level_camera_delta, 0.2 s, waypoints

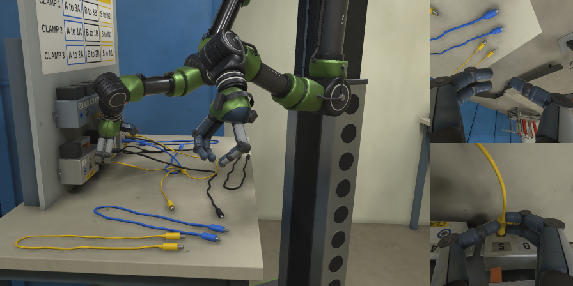R -322 339 1070, -18 98 -7, 11 -5 -99, 5, tips 0 -10 126, 12 12 130, -12 12 131. L 1 223 714, -28 94 -21, 67 3 -74, 26, tips 0 22 130, 12 -21 131, -12 -21 131. Base. Camera 405, 0 25 97, 100 -1 0

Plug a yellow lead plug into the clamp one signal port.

R488499501500499502495t500512492i500487493m500487492 L499500500501500500499t500500500i500500500m500500500 B500500501
